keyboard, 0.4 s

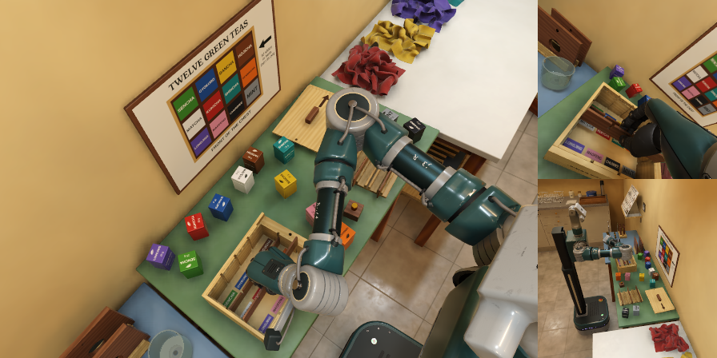R -74 775 220, -4 100 8, -80 -8 60, 0, tips 15 39 124, 24 54 126, 6 55 126, -10 41 61, -21 40 55. Base. Camera 887, -8 85 53, 100 9 0

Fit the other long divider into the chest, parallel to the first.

> a1 f7 x1
